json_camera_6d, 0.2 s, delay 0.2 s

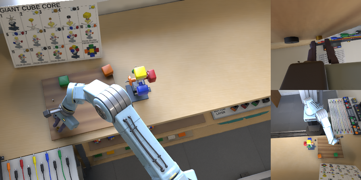R -342 154 1335, -54 72 43, 71 67 -24, 22. Base. Camera 1336, 6 -40 -92
{"arm": {"position": [-0.342, 0.154, 1.335], "rotation": [0.460, -0.179, 0.870, 0.707, 0.666, -0.237], "gripper": 0.022}, "base": [0.000, 0.000, 0.000]}

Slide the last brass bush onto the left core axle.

{"arm": {"position": [-0.341, 0.157, 1.340], "rotation": [0.459, -0.180, 0.870, 0.708, 0.666, -0.236], "gripper": 0.000}, "base": [0.000, 0.000, 0.000]}
